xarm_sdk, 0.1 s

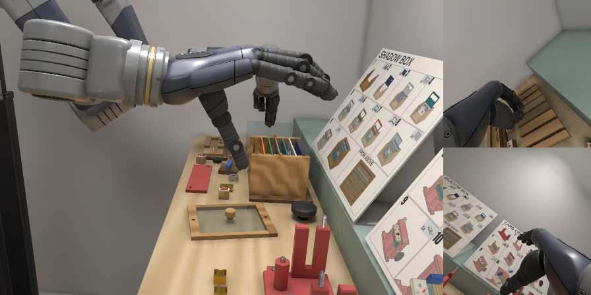R 527 -403 293, 70 12 -71, 70 12 71, 96, tips 15 -12 123, 21 106 124, 4 106 125, -13 107 122, -28 104 102. L 575 340 107, 1 11 -99, -8 -99 -11, 0, tips 15 -39 124, 23 -53 125, 6 -53 125, -10 -41 61, -21 -40 55. Base. Camera 484 -836 406, -4 95 -31, 100 6 3
right.set_servo_cartesian([527.5, -403.4, 293.2, 135.0, -0.1, 100.1])
right.set_gripper_position(850)
right.move_thumb(15.0, -12.1, 123.1)
right.move_index(21.1, 105.7, 124.2)
right.move_middle(4.0, 106.3, 125.3)
right.move_ring(-12.5, 106.7, 121.6)
right.move_little(-28.1, 104.4, 102.2)
left.set_servo_cartesian([574.8, 340.4, 106.7, -173.9, 0.1, -4.7])
left.set_gripper_position(0)
left.move_thumb(15.3, -39.1, 123.6)
left.move_index(23.2, -52.6, 125.2)
left.move_middle(5.8, -52.5, 125.0)
left.move_ring(-9.6, -40.6, 60.7)
left.move_little(-20.7, -40.3, 54.8)
base.move(0.0, 0.0, 0.0)

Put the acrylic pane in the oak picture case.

right.set_servo_cartesian([527.6, -403.3, 293.1, 135.0, -0.1, 100.1])
right.move_ring(-12.6, 106.7, 121.6)
left.set_servo_cartesian([574.7, 341.0, 112.0, -173.9, 0.1, -4.6])
left.move_thumb(16.3, -49.4, 119.7)
left.move_index(22.1, -47.3, 123.2)
left.move_middle(5.7, -46.6, 122.1)
left.move_ring(-9.6, -40.6, 57.7)
left.move_little(-20.7, -40.3, 52.8)
base.move(-0.1, 0.0, 0.0)
